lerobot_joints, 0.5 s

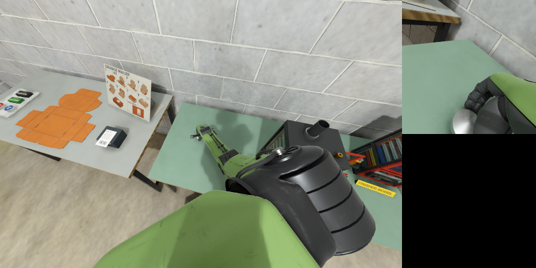R joints 20 9 45 -28 25, 565 -264 744, 5 10 -99, 92 -39 0, 55, tips 15 12 124, 24 82 125, 6 82 125, -10 40 66. Torso joints 843. Base. Head -29 58. Camera 110 -33 1584, 46 -25 -85, -48 -88 0
{"j1.pos": 19.7, "j2.pos": 9.0, "j3.pos": 45.3, "j4.pos": -28.4, "j5.pos": 24.7, "grip.pos": 57, "thumb_x.pos": 14.8, "thumb_y.pos": 12.3, "thumb_z.pos": 124.1, "index_x.pos": 23.6, "index_y.pos": 81.9, "index_z.pos": 125.3, "middle_x.pos": 6.4, "middle_y.pos": 82.4, "middle_z.pos": 125.5, "ring_x.pos": -10.0, "ring_y.pos": 40.3, "ring_z.pos": 65.9, "t1.pos": 843.0, "forward.pos": 0.0, "left.pos": 0.0, "turn_left.pos": 0.0, "pan.pos": -28.7, "tilt.pos": 58.0}

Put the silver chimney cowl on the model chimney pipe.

{"j1.pos": 19.7, "j2.pos": 9.0, "j3.pos": 45.2, "j4.pos": -28.4, "j5.pos": 24.7, "grip.pos": 46, "thumb_x.pos": 14.8, "thumb_y.pos": 14.6, "thumb_z.pos": 124.2, "index_x.pos": 23.6, "index_y.pos": 76.7, "index_z.pos": 126.3, "middle_x.pos": 6.3, "middle_y.pos": 76.3, "middle_z.pos": 125.6, "ring_x.pos": -10.0, "ring_y.pos": 40.4, "ring_z.pos": 66.0, "t1.pos": 843.0, "forward.pos": 0.0, "left.pos": 0.0, "turn_left.pos": 0.0, "pan.pos": -28.6, "tilt.pos": 57.9}
